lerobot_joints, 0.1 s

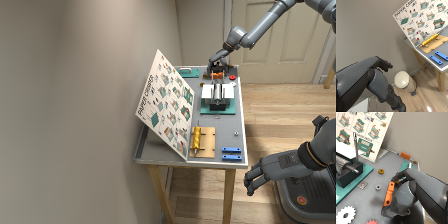R joints 62 91 -86 114 62 -25 65, 586 -304 824, -1 31 -95, 100 -4 -2, 45, tips 16 3 124, 27 86 125, 6 44 72, -13 40 64. L joints -25 87 38 105 -92 68 -172, 479 427 998, 0 0 -100, -100 -1 0, 96, tips 17 13 122, 29 -106 123, 6 -107 125, -18 -107 121. Torso joints 563. Base. Camera 641 775 1609, 16 -70 -69, -99 -10 -14
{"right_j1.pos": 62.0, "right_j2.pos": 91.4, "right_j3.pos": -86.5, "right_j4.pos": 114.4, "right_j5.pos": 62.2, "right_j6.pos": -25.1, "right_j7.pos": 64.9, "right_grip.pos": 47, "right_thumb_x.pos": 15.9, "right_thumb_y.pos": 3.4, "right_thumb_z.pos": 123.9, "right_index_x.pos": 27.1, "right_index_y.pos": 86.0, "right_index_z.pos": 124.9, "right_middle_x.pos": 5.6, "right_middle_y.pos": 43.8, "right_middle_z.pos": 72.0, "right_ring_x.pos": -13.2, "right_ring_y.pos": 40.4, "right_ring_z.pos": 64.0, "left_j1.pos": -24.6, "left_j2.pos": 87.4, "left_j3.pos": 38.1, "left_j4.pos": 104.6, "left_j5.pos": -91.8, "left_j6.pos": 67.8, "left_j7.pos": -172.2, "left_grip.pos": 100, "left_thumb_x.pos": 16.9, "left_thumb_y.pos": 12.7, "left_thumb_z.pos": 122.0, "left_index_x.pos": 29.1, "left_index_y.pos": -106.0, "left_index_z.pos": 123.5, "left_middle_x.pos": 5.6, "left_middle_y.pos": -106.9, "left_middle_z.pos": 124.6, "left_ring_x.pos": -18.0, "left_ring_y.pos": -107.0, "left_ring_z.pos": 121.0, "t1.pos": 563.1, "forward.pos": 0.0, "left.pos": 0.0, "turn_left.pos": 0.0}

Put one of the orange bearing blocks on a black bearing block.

{"right_j1.pos": 64.0, "right_j2.pos": 93.2, "right_j3.pos": -85.6, "right_j4.pos": 116.1, "right_j5.pos": 65.5, "right_j6.pos": -27.2, "right_j7.pos": 63.3, "right_grip.pos": 31, "right_thumb_x.pos": 17.9, "right_thumb_y.pos": 17.2, "right_thumb_z.pos": 124.0, "right_index_x.pos": 26.2, "right_index_y.pos": 73.1, "right_index_z.pos": 124.2, "right_middle_x.pos": 5.6, "right_middle_y.pos": 43.8, "right_middle_z.pos": 69.7, "right_ring_x.pos": -13.2, "right_ring_y.pos": 40.4, "right_ring_z.pos": 61.7, "left_j1.pos": -24.7, "left_j2.pos": 87.2, "left_j3.pos": 38.2, "left_j4.pos": 104.6, "left_j5.pos": -91.8, "left_j6.pos": 67.9, "left_j7.pos": -172.2, "left_grip.pos": 100, "left_thumb_x.pos": 16.8, "left_thumb_y.pos": 12.7, "left_thumb_z.pos": 122.0, "left_index_x.pos": 29.1, "left_index_y.pos": -106.0, "left_index_z.pos": 123.5, "left_middle_x.pos": 5.6, "left_middle_y.pos": -106.9, "left_middle_z.pos": 124.6, "left_ring_x.pos": -18.0, "left_ring_y.pos": -107.0, "left_ring_z.pos": 121.0, "t1.pos": 563.2, "forward.pos": 0.0, "left.pos": 0.0, "turn_left.pos": 0.0}
